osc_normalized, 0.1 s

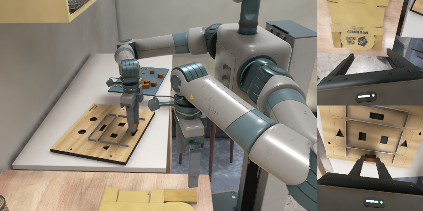R 469 -87 57, 0 0 -100, -43 -90 0, 47. L 355 365 207, 0 0 -100, 0 -100 0, 128. Base. Camera 516 980 761, -12 -86 -50, -99 16 -3

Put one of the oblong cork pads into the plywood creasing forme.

[-0.001, 0.003, -0.005, 0.000, 0.000, 0.000, 0.43, 0.000, 0.000, 0.000, 0.000, 0.000, 0.000, -1.00, 0.000, 0.000, 0.000]
